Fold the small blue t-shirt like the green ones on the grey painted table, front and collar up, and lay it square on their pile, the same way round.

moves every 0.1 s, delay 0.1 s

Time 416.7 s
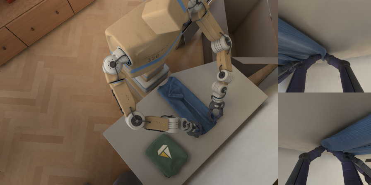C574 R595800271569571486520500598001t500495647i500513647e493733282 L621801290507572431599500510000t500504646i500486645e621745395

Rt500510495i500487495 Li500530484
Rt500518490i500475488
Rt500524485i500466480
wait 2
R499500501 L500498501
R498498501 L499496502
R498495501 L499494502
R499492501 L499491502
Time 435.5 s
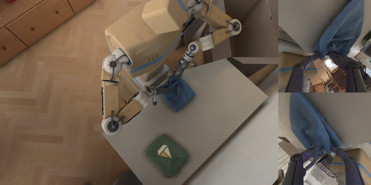C574 R538791338553579532415550518026t500478646i500521646e464729275 L559791362460578452505450414026t500521646i500479646e636741418

R499494501501498502500i500501500 L500494502503502500500t500501500
R498490500502495505500t500498500i500502500 L501489503505504501500t500502500i500498500
R497485498504494508500 L503485503508505503500
R495483496506494511500t500497500i500503500 L505483504511505505500t500503500i500497500
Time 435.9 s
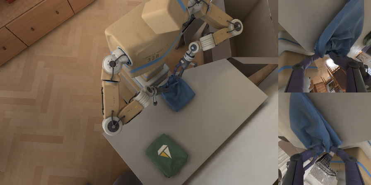C574 R537789338550580535413547516027t500478646i500522646e466726274 L559789363458580456502453412028t500522646i500478646e637737416

R494484495508497512500 L507484505513503507500t500502500
R494486495510500512500t500498500i500502500e498483497 L508487504513500509500t500502500i500498500
R493488494512502512500e494488498 L509489504513498511500
R493489494512503511500t500499500i500502500e493492499 L510488504513498511500t500502500i500499500
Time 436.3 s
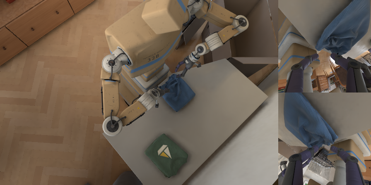C574 R534783336534581548406529518033t500475646i500525646e466717273 L562783365448581474504471404034t500525646i500475646e640728417

R493491495509503509500t500499500 L508490504510498508500t500501500i500499500
R494492496507502507500 L506492503507499506500
L503496502504499503500
R499498500
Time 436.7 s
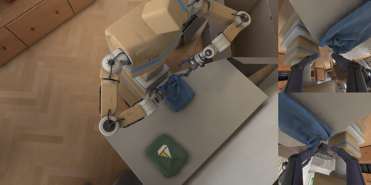C574 R532779334526578557404515524036t500474646i500526646e464715273 L565780366440578483508485401036t500526646i500474646e642726419

hold
hold
hold
L498500497501497500500t500499500i500501500
L497501493503493499500t500496499i500507499
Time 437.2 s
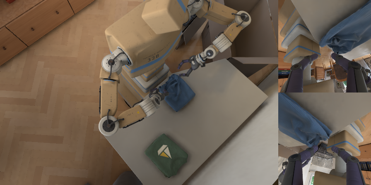C574 R532779334526578557404515524036t500473646i500526646e464715273 L565780366440578483510486401036t500526646i500474646e641726419

L496502488504489497500t500497500i500503500
L495504485505486496500t500495499i500508498e495496479
L494505485506484496500t500498501i500501501
L494505486506484496500t500496499i500506498
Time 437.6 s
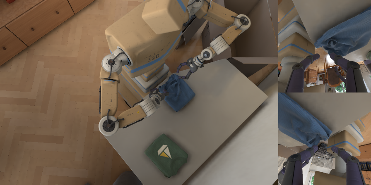C574 R532780334526578557404515524036t500473646i500526646e464715273 L564782360446582479525492404025t500522645i500480645e640726413

L494506488506484495500t500498501i500501501
L495508489506485495500t500496499i500505499
L495512489506486496500t500499501i500499502
L494515489505487497500t500496499i500505499
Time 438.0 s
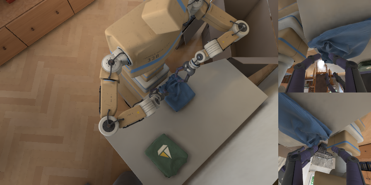C574 R532779334526578557404515524036t500473646i500526646e464715273 L562786354458587476548498412018t500518645i500483646e634725401

L495519492504489497500t500501501i500498501
L496520495502492498500
L498517499501496499500
L499512500
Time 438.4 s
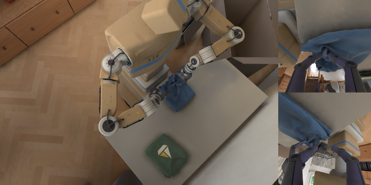C574 R532779334526578557404515524036t500473646i500526646e464715273 L560794351463590475558501418020t500519646i500482647e630730397

L499506501
hold
hold
hold
hold
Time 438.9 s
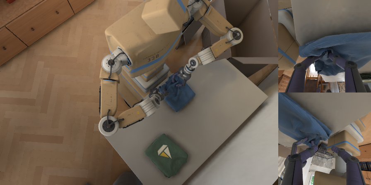C574 R532779334526578557404515524036t500473646i500526646e464715273 L560796351464590475558501418021t500519646i500482647e630731397

hold
Lt500495500i500505500
Lt500494500
Lt500494500i500505500
Lt500494500i500505500
Lt500494500i500505500
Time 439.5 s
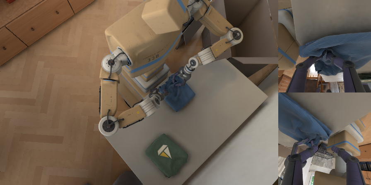C574 R532779334526578557404515524036t500473646i500526646e464715273 L560796351464590475558501418008t500512646i500487647e630731397

Lt500494500i500505500
Lt500494500i500506500
Lt500494500i500506500
Lt500493499i500507499
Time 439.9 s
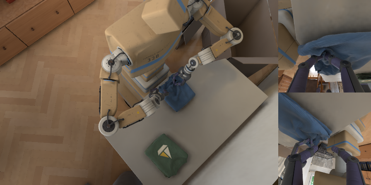C574 R532779334526578557404515524036t500473646i500526646e464715273 L560796351464590475558501418000t500507648i500490648e630731397

Lt500496498i500505498
Lt500487494i500517492
Lt500479489i500529484
Lt500473484i500537476
Li500537477
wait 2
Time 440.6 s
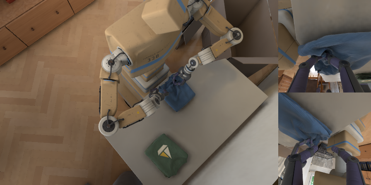C574 R532779334526578557404515524036t500473646i500526646e464715273 L560796351464590475558501418000t500505647i500491648e630731397

hold
hold
hold
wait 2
L500496501
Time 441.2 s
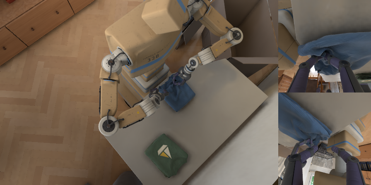C574 R532779334526578557404515524036t500473646i500526646e464715273 L560796351464590475558501418000t500505647i500491648e630731397

L499493501500500499500
L498490503
L496489504
L494491506e501491496
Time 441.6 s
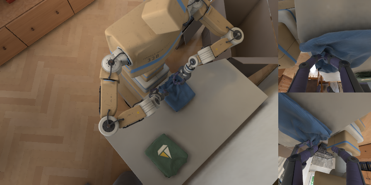C574 R532779334526578557404515524036t500473646i500526646e464715273 L559793352464590475558500418000t500505647i500491648e630729395

L492492507e499490494
L491494507e497491493
L490496507e498493494
L491498506e498495495
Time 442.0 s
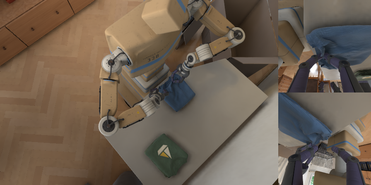C574 R532779334526578557404515524036t500473646i500526646e464715273 L557791354465590475558500418000t500505647i500490648e629726393

L494498505t500475485
L497498503
hold
hold
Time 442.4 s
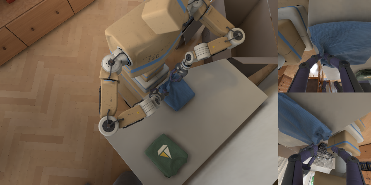C574 R532780334526578557404515524036t500473646i500526646e464715273 L554791356464590475558500418000t500505647i500490648e628724392

hold
hold
hold
hold
hold
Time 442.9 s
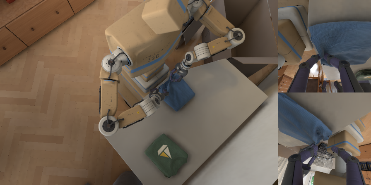C574 R532779334526578557404515524036t500473646i500526646e464715273 L554791356464590475558500418000t500504647i500490648e628725392

hold
hold
hold
hold
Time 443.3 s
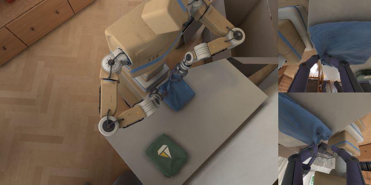C574 R532779334526578557404515524036t500473646i500526646e464715273 L554791356464590475558500418000t500503646i500491648e628725392

L499499502
hold
hold
hold
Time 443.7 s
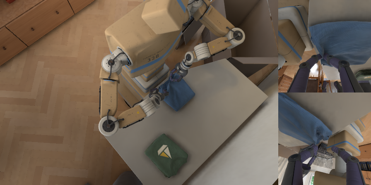C574 R532779334526578557404515524036t500473646i500526646e464715273 L554791356464590475558500418000t500502646i500491648e628725392

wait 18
L498499499
L497499498
L495501497
L495504496499499500500
L495506497
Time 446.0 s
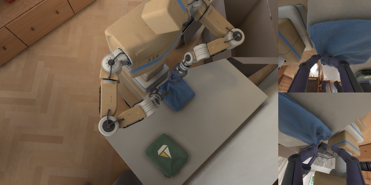C574 R532779334526578557404515524036t500473646i500526646e464715273 L553791354464590475558500418000t500502646i500491648e627726390

L496507500
L497506501
L498505501
hold
